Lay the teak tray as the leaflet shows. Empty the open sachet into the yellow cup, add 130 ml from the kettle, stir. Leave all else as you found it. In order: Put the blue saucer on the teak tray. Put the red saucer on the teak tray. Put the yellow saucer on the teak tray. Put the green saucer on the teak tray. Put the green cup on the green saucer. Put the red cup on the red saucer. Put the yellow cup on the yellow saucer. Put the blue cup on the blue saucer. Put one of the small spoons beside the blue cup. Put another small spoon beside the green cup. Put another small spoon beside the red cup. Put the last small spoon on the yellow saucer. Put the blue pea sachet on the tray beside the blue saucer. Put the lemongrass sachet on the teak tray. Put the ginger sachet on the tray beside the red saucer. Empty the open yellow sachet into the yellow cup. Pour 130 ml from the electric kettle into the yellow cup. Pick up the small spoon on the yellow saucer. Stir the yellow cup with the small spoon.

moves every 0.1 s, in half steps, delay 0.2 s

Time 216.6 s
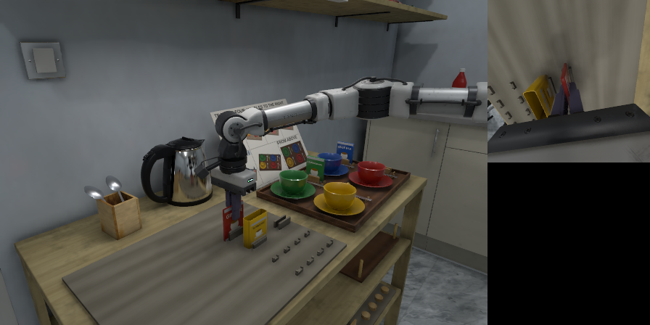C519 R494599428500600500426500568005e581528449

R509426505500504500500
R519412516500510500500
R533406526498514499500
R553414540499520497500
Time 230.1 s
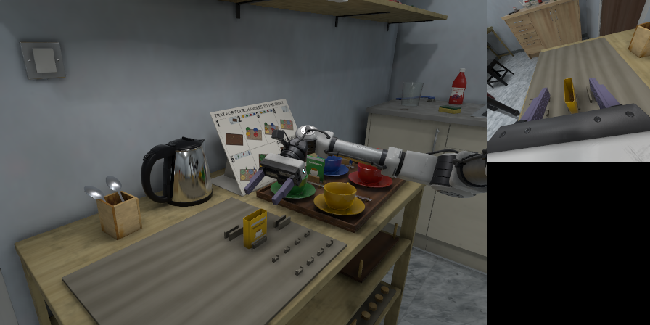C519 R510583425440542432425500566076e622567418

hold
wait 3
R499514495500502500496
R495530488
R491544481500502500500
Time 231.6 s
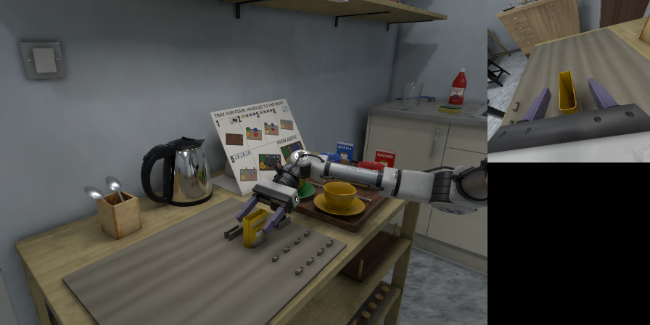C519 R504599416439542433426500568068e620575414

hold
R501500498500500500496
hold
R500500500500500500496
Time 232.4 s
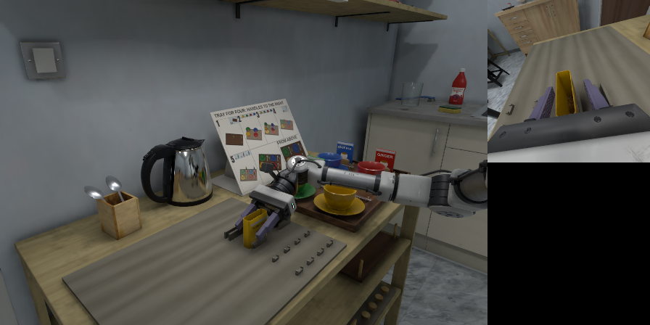C519 R502602415439542433426500568052e618577413

hold
R500500500500500500496
hold
R500500500500500500496
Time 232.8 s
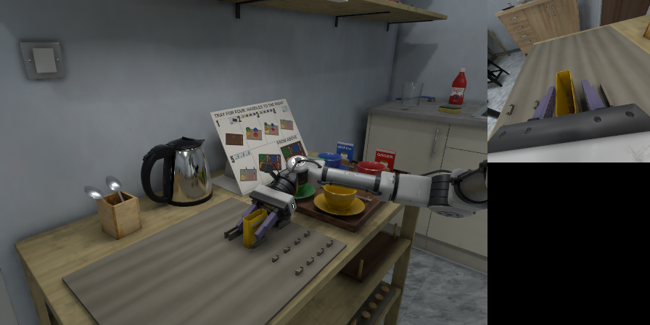C519 R502602415439542433426500568044e618577413

hold
R500500500500500500496
hold
R500500500500500500496
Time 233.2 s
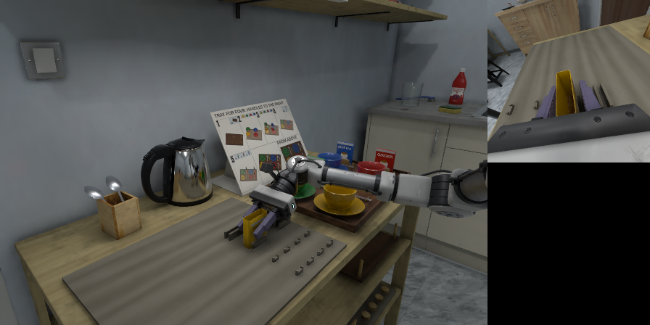C519 R502602415439542433426500568036e618577413

hold
R500500500500500500496
hold
R500500500500500500496
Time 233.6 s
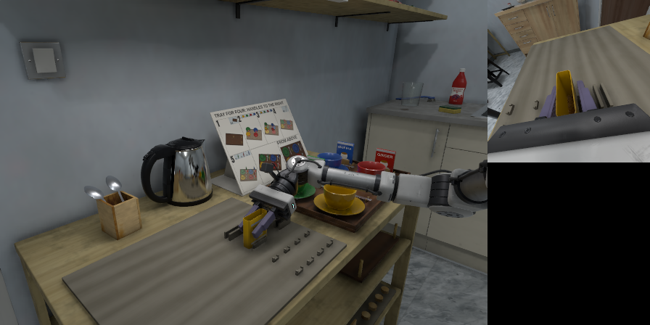C519 R502602415439542433426500568028e618577413

hold
R500500500500500500496
hold
R500500500500500500496
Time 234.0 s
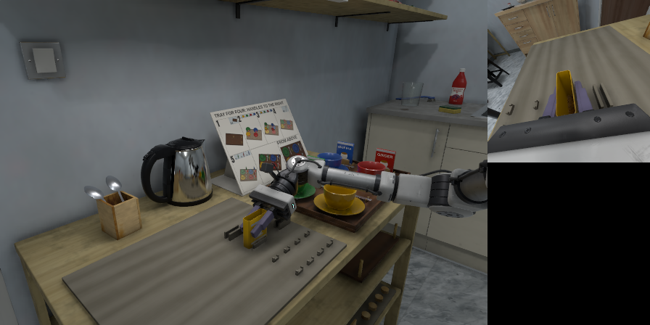C519 R502602415439542433426500568022e618577413

hold
R500500500500500500496
hold
R500500500500500500497
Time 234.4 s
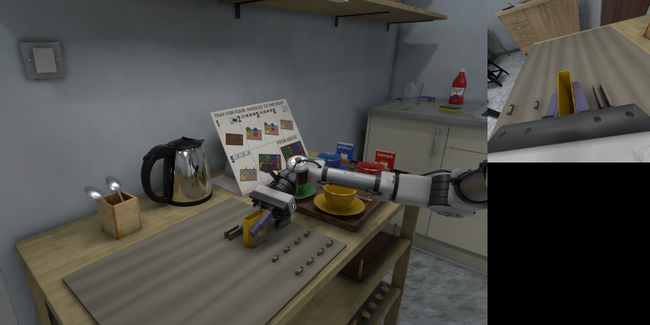C519 R502602415439542433426500568017e618577413

hold
hold
hold
hold
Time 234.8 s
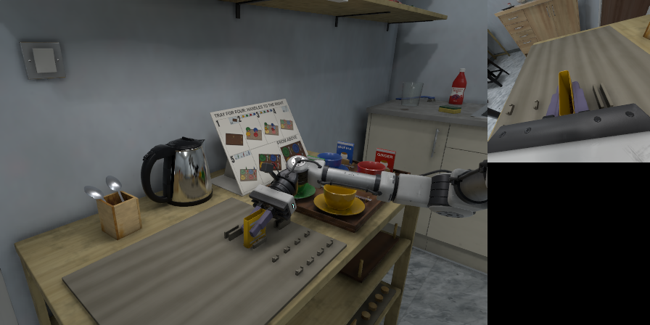C519 R502602415439542433426500568016e618577413

R500480500
R502458501
R512438507498504496500
R527432513494506494500
R552432526490512489500
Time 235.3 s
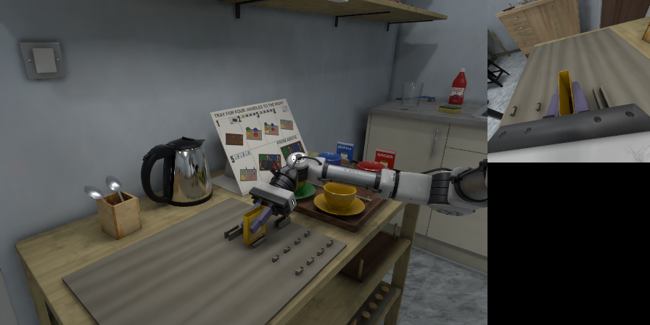C519 R502598415439542433426500568016e619575414

R573438538484518484500
R590450548479522481500
R598462550477524480500
R603478553477524480500
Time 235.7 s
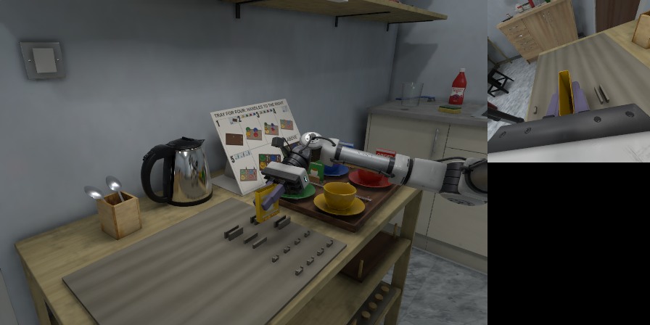C519 R511585420436542436433510573016e628570415

R605488554475524479500
R603496553475526479500
R603502553474526480500
R605506554474524480500
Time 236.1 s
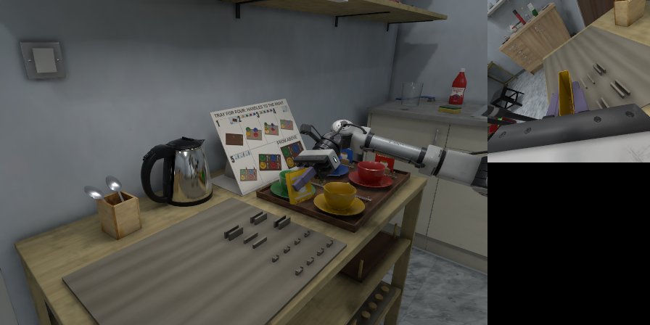C519 R532579430431542440449531580016e643565410

R605508554473524482500
R599510553475524483500
R588510547476522486500
R569508536481516489500
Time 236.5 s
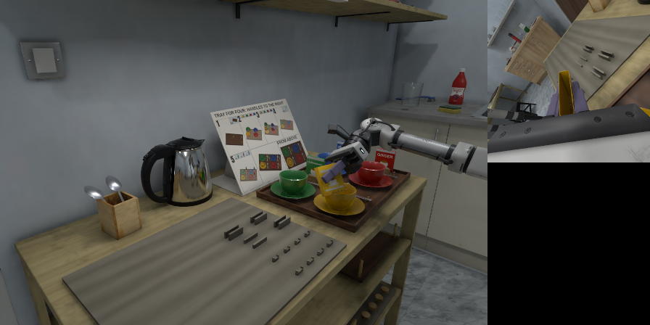C519 R553580442427541446469552580016e654562404

R548506526487510490500
R522504513494506494500
R507502504
hold
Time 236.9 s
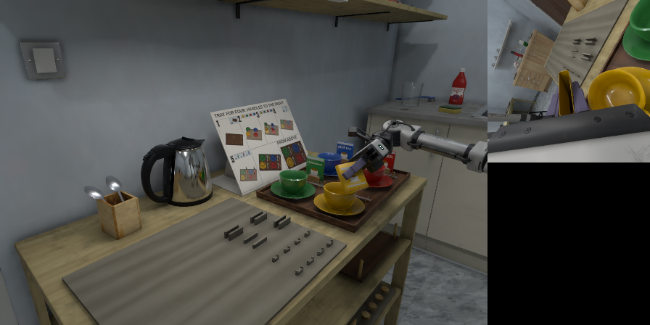C519 R568582449423540449484564575016e659559401

hold
hold
R500500500
hold
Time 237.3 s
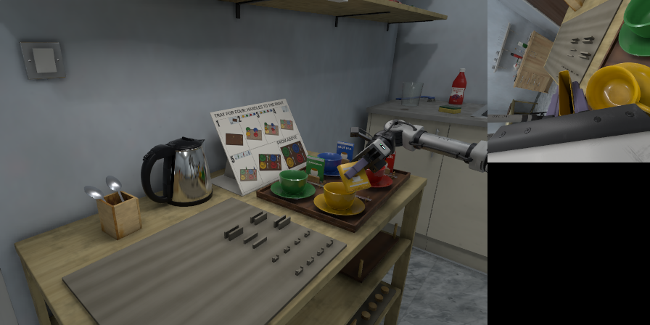C519 R569582450423540450486565575016e659559401

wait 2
R501502498490504494500
R503502499479510488500
R504504498469516482500
R504504498463520476500
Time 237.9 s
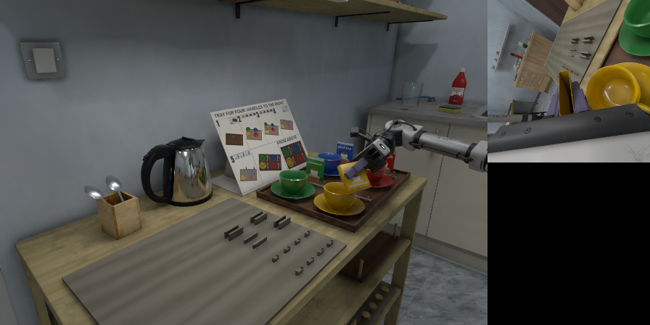C519 R569582450423540450487567573016e659559401

R503506495460520474500
R504506498459520476500
R504508498459520476500
R504508498460520474500
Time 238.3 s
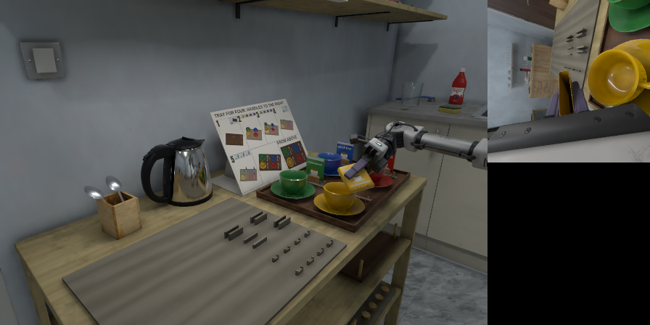C519 R570583449423539450507583555016e661556401

R502508497461520475500
R501508498465518477500
R498506499465516480500e503478506
R497504501467516481500
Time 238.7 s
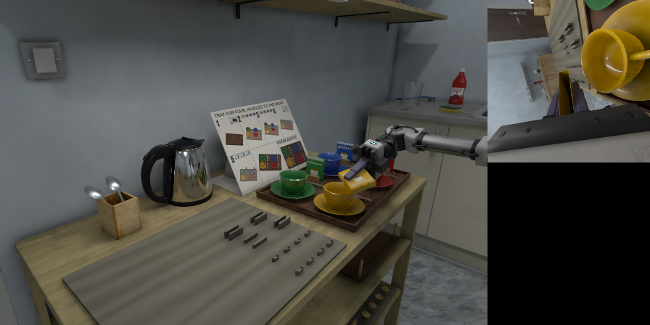C519 R571585449423538449528592527016e662553401

R497502501469516482500
R496500502470514480500
R495498504470514480500
R495500504468514479500
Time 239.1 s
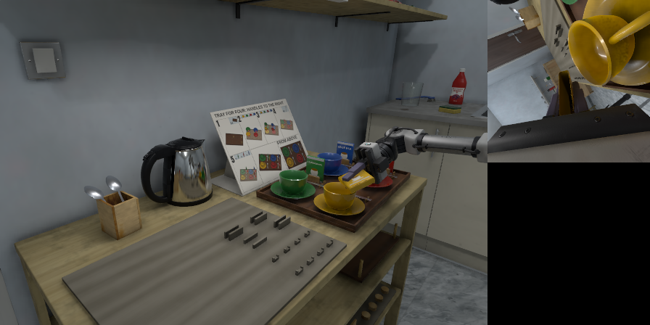C519 R570586449422537449543590501016e663549403

R495498504469514482500
R494496506469514482500
R494496506469516482500
R493496508468516479500
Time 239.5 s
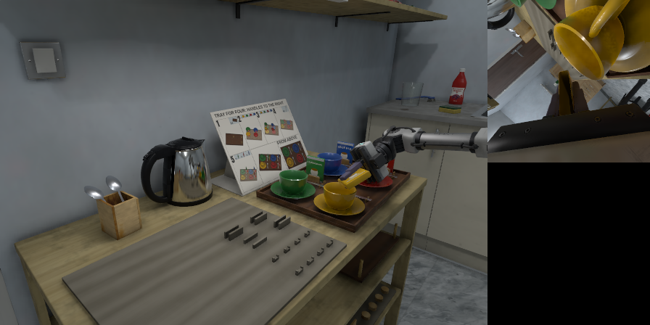C519 R569585449422537449554581477016e662545405

R493496508467514481500
R493494508469514482500
R493496508469514482500
R493496508468514479500
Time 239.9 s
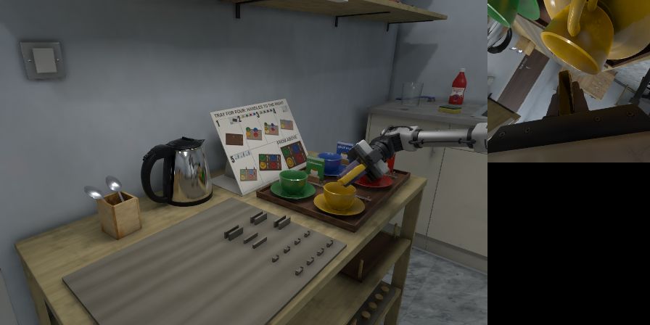C519 R568584451422536449560566454016e661541407

R492498509468514479500
R492498509469514482500
R492498509469514482500
R491498511469514482500
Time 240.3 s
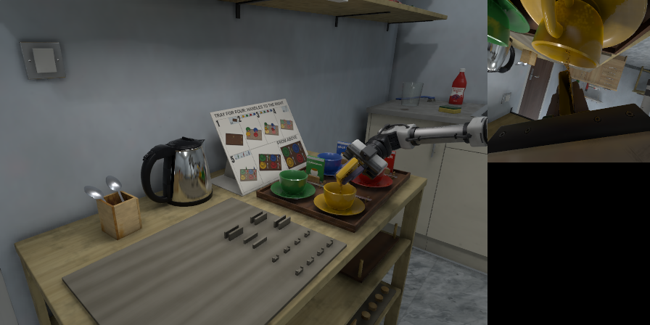C519 R567584453422536449562545436016e659537410

R491500511467514481500
R494500510469512482500
R497498510469510489500
R498496508471508497500
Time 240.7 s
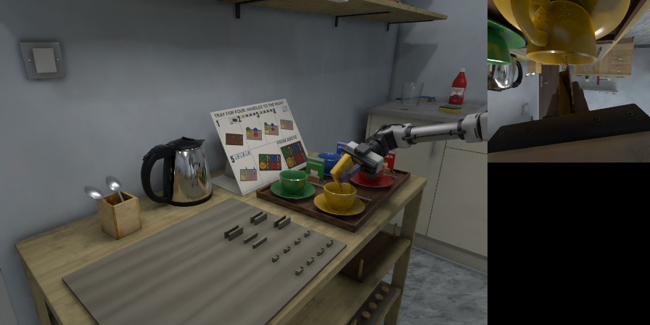C519 R565583455421534449559521422016e656534412

R500496507476506505500
R501494505483502509500
R502494504486500513500
R502494504489500515500
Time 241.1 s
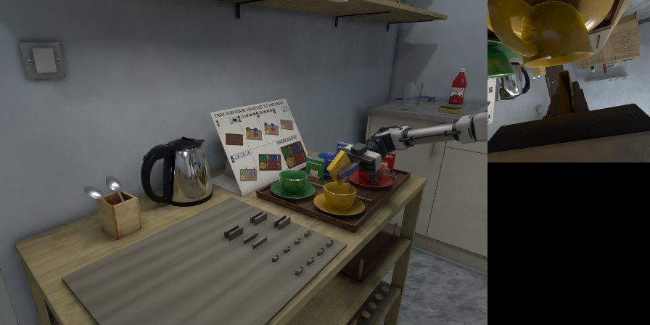C519 R564583456419527447555502417016e654535414

R504494505489502515500
R505494503492500514500
R502496501495500509500
R500498500
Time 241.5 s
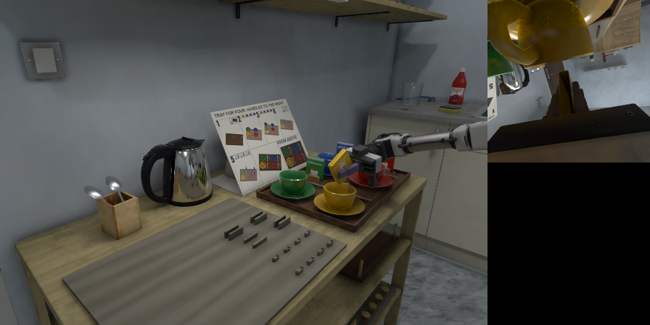C519 R565582457417515446555500416016e652541414

hold
hold
hold
hold
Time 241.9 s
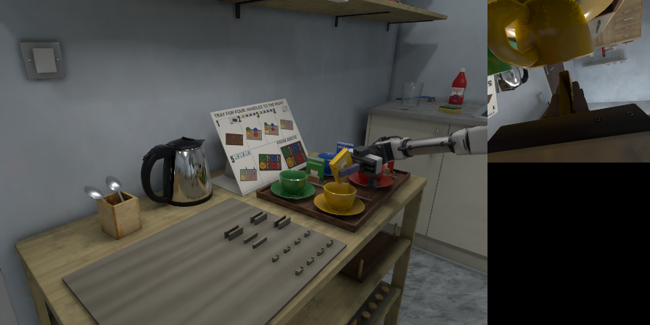C519 R565581457417510446555500416016e652543414

hold
hold
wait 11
R498502496508500491500
R495502493518498481500
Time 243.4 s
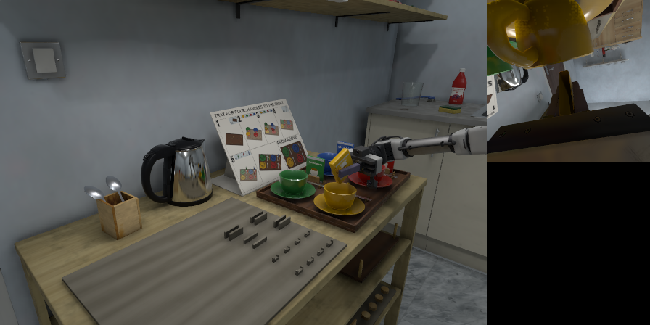C519 R565581457417511446555500416016e652542414

R498502487536494482500
R500502484549490492500
R506502482557484510500e526476483
R510500483556480523500
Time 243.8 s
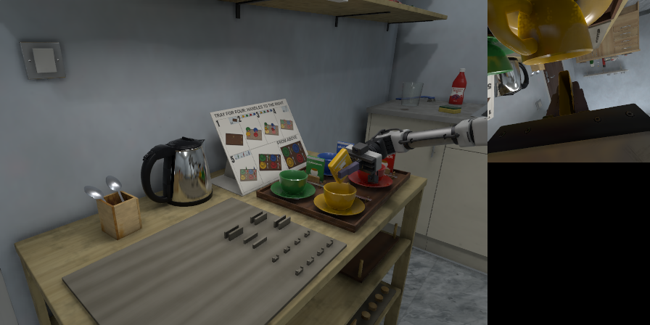C519 R565581456419525447556506417016e654536413

R514502485555478532500
R514504485554476534500
R514506485554476534500
R511506485553476533500
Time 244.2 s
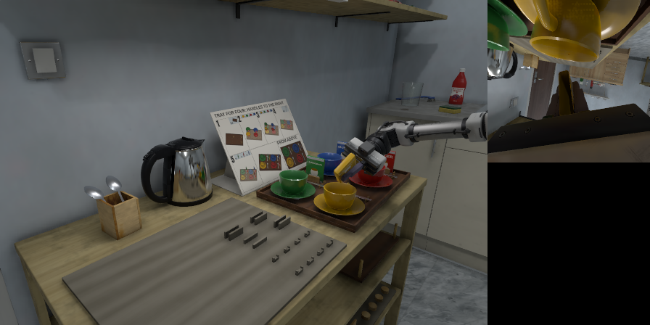C519 R567582453422535449562543435016e659535410

R512506488553476533500
R511506490554474531500
R508504493554474531500
R506502494553474533500
